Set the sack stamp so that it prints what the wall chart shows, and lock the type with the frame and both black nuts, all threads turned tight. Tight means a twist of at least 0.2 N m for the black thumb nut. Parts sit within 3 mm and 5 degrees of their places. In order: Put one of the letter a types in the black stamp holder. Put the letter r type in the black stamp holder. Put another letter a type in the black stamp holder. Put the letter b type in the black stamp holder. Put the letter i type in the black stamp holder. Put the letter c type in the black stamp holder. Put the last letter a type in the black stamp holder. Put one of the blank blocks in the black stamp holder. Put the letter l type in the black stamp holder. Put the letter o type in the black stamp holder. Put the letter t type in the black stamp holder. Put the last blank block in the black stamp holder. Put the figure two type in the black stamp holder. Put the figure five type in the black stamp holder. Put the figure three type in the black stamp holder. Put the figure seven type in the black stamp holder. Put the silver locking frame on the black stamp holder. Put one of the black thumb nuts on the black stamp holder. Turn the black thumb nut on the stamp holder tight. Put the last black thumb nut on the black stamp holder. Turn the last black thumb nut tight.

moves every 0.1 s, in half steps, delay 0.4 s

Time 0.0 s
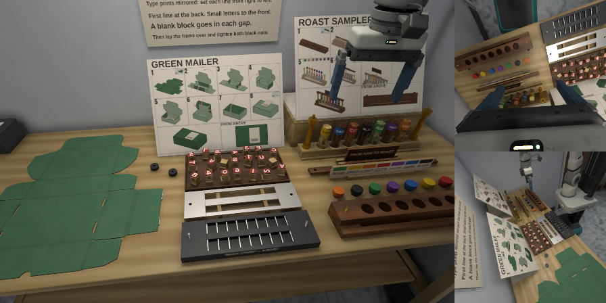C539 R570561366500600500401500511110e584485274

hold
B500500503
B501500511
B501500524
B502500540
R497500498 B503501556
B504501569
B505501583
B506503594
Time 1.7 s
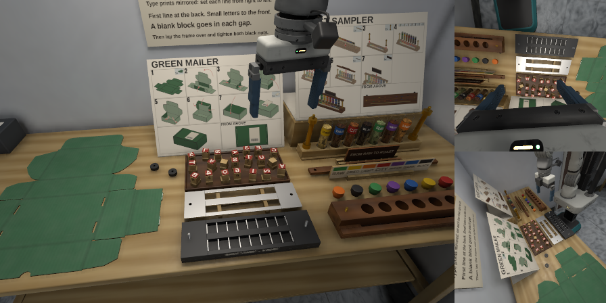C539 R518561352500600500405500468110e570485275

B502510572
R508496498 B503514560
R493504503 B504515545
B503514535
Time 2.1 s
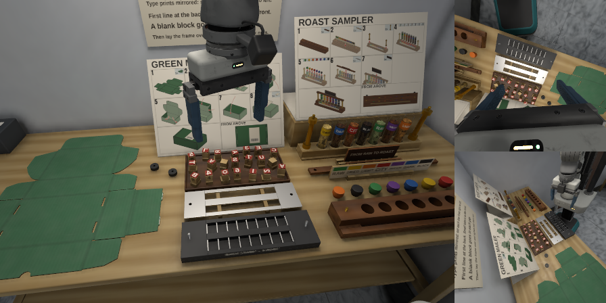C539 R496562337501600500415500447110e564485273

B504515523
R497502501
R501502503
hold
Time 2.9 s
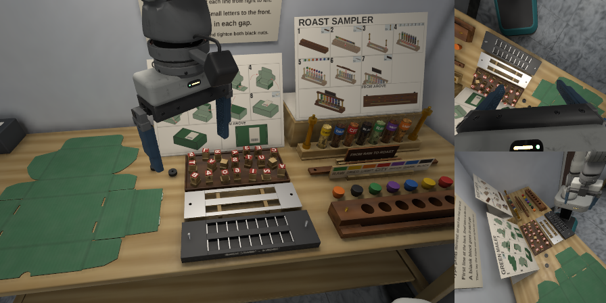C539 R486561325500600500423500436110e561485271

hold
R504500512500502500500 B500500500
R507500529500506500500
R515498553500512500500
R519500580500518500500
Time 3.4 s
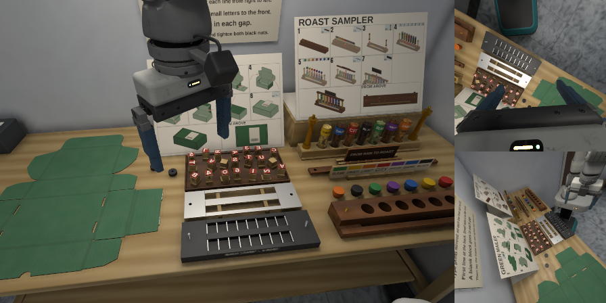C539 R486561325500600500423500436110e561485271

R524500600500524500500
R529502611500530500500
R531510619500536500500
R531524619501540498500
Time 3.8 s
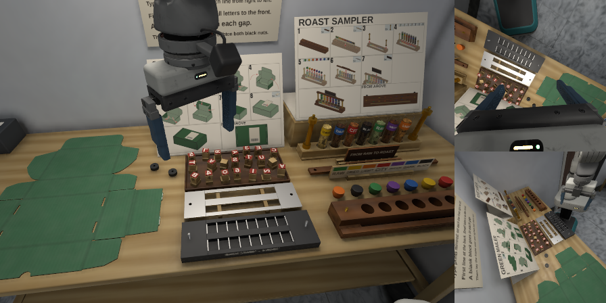C539 R489561336500600500418500443110e559486275

R531544619503538499500
R529562618503534499500
R528564608500528500500
R524554593500520500500
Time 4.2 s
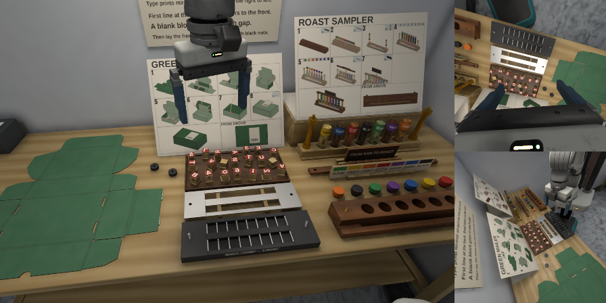C539 R495563360500600499406500465110e553490289

R516536566503514499500
R509522540503508499500
R503510517
hold
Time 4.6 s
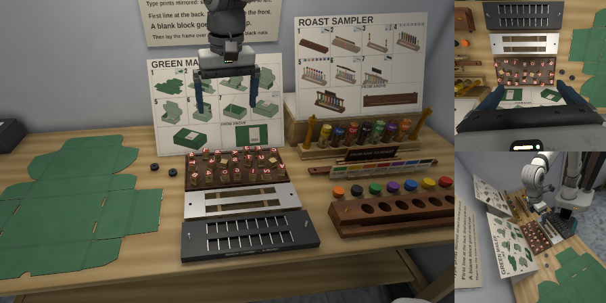C539 R501576383500600499401500485110e549498305

hold
hold
R500500500500502500500
hold
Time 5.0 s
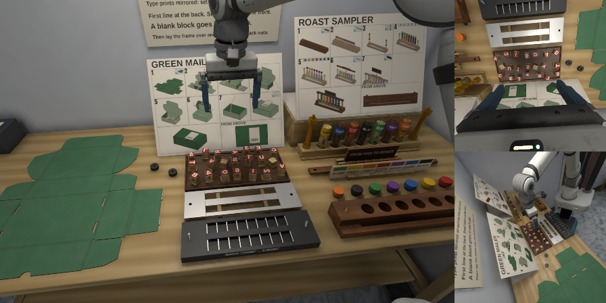C539 R502579388500600500401500488110e548500309

hold
R508502498500514500460
R518508495500532500460
R536528493500562500460
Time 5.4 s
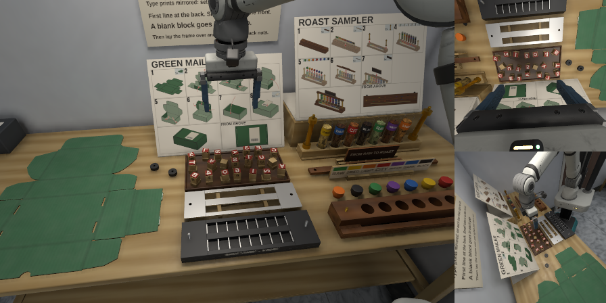C539 R502579388500600500401500489110e548500309

R552554487500588500460
R572576483501606498460
R586588480501614498460
R593592480502618501460
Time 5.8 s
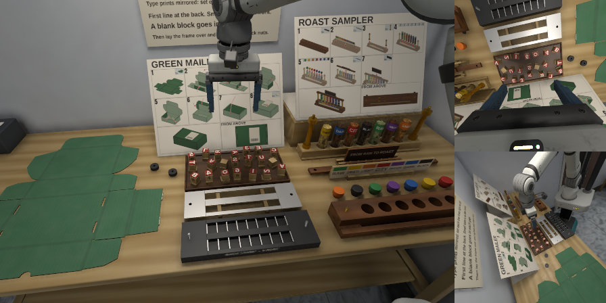C539 R506581387500600500401500513089e550499308

R591592479502618501464
R578578480500612500500
R562564484500600500500
R543544490501574498500
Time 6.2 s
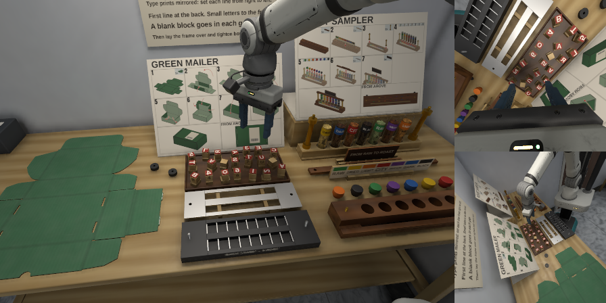C539 R523599384500600500441500581053e556497307

R526526493501548498500
R512512496500524500500
hold
hold
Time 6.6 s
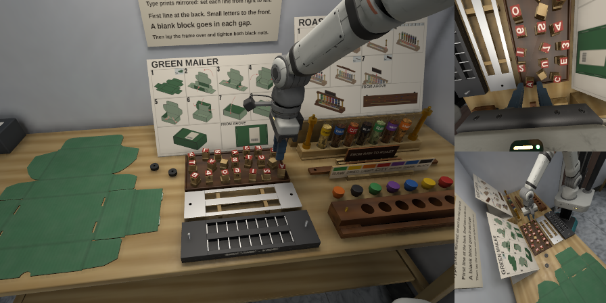C539 R537613380500600500508500600026e560497309

hold
hold
R502518501498498499500
R502536504
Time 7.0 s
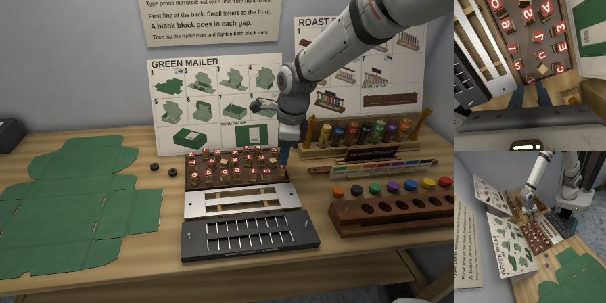C539 R538615380500600500518500598026e561497310

R502544504500498500500
R500540500
R499532497
R500522500
R500510500
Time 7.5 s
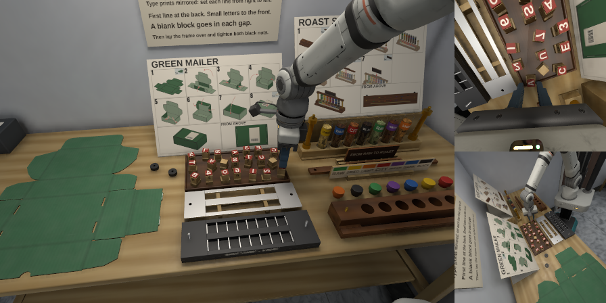C539 R538620380500600499517501598026e560500313

R500502500
hold
R500500500500500500474
hold
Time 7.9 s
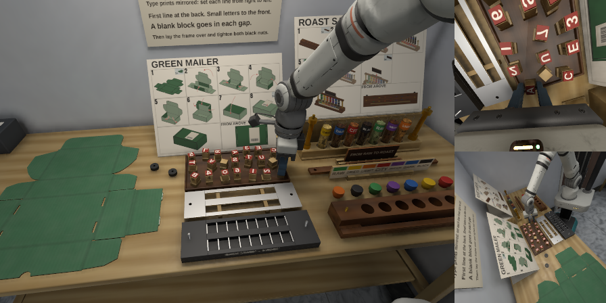C539 R538626380500600500517500599026e559502316

hold
hold
hold
hold
hold
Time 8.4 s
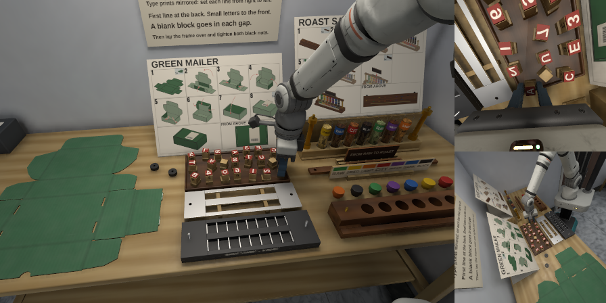C539 R538626380500600500517500599019e559502316

hold
R500486500
R500470500
R500448500
R501436498500496500500
R499444494500480500500
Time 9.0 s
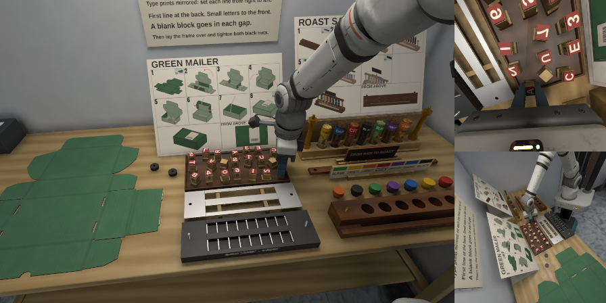C539 R538625380500600500517500599018e559501316

R498466489497462501500
R498486482497436501500
R495496475499412502500
R493500464498398503500
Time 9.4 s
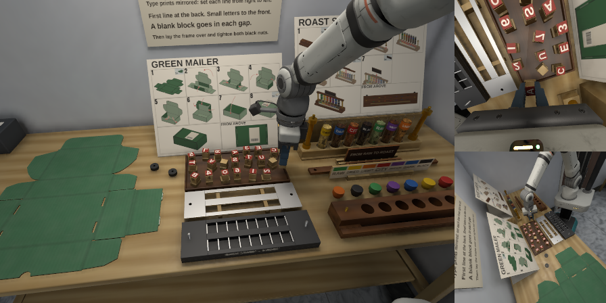C539 R538613380500600500511500599018e561497309

R492500458497392505500
R493500449497390505500
R490500443498388506500
R486500438497388508500
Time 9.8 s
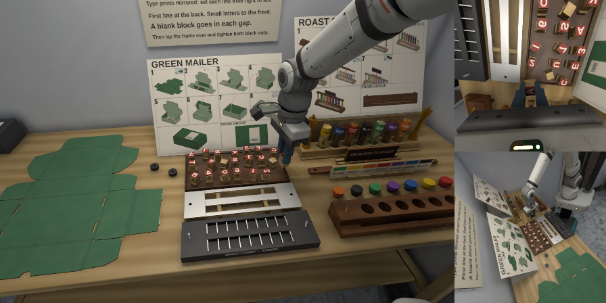C539 R537612375499600499454501589018e561495306

R487500436496390509500
R489498435498390511500
R487498436498388513500
R488500439498388513500
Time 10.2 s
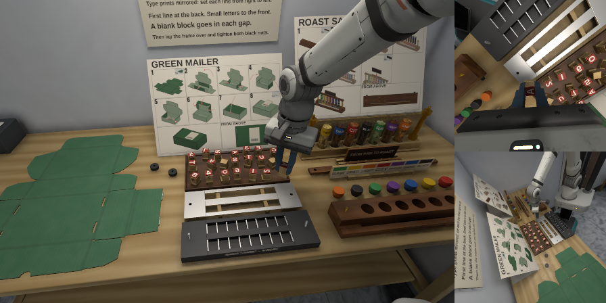C539 R535612363497600496404499529018e562492299

R490500443501390513500
R491502448503390514500
R493506457504390515500
R493522467504398512500
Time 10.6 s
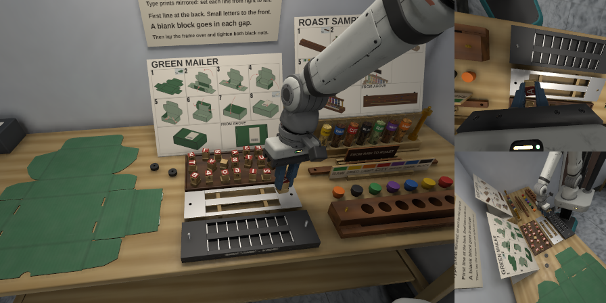C539 R532612350494599491414490451018e563489292

R493536474504410512500
R495534482503434509500
R498522489503458507500
R501508496502478504500
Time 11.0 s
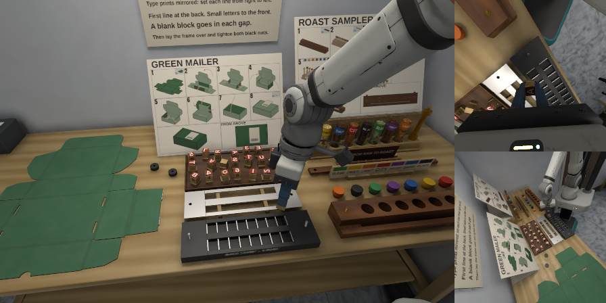C539 R531614340492599489474487404018e563488289

R501502498
hold
hold
hold
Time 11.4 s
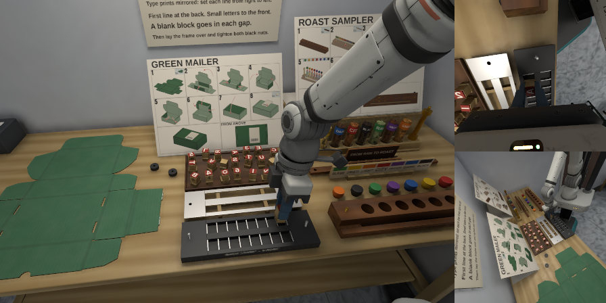C539 R530619338491599488510488401018e562489291

R502502501
R503506499
R504510501501500498500
R503510502
R502508501
R503504502
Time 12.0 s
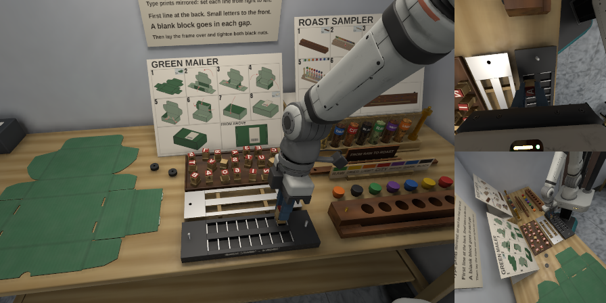C539 R530619338491599488510488401018e562489291

R505504503
R503506502503498499500
R502506501508500496500
R500510500512500493500
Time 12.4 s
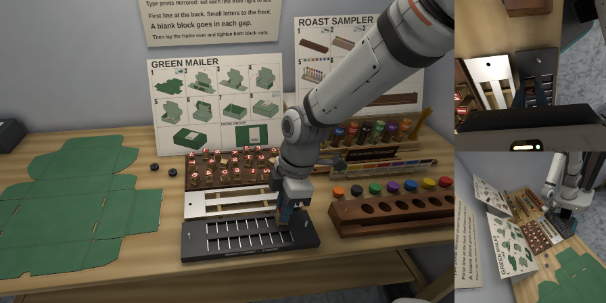C539 R531621338492599488510489401018e561489293

R500514500513500492500
R498518499511500491500
R498520499511500491500
R499500502496500502500
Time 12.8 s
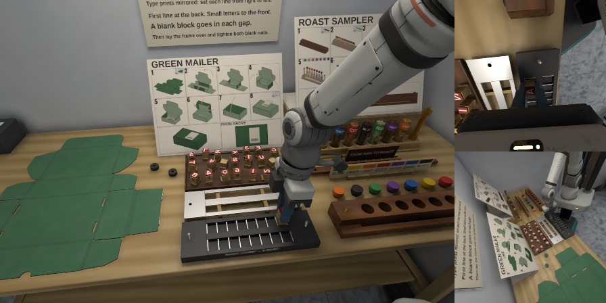C539 R531621338494600493510494401018e561489291

hold
hold
hold
R499498502
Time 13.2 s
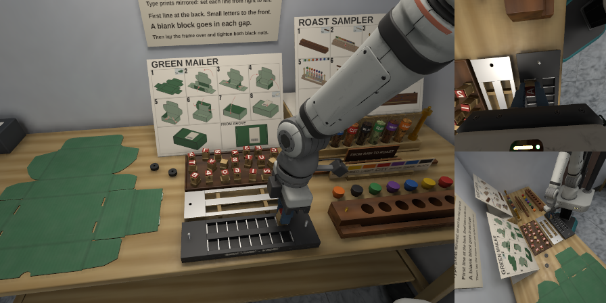C539 R531622338497600498510498401018e561489289

hold
R499496502499500502500
R497488501495500504500
R497482501492500504500
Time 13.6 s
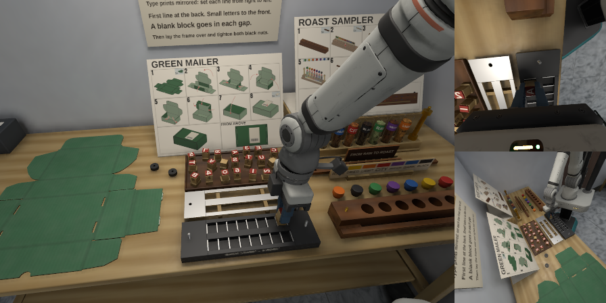C539 R531622338496600496510496401018e561489290

R498484499491500506500
R497492498491500506500
hold
hold
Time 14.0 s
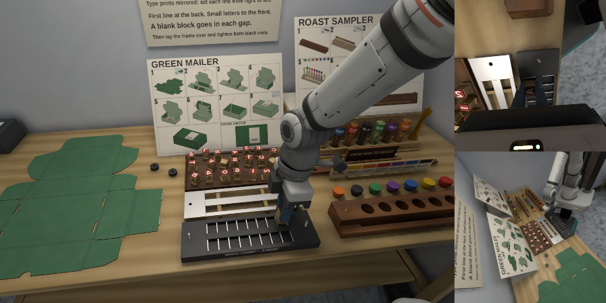C539 R531620338494600492510493401018e562488290

hold
hold
hold
R502502501
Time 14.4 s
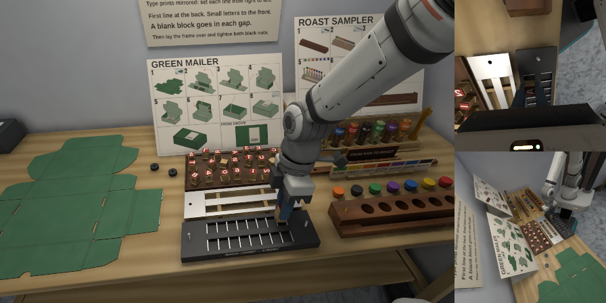C539 R530619338491599489511490401018e562489291

R503506499498500499500
R504510501
R504510501
R502508501
R502506501
R504504505
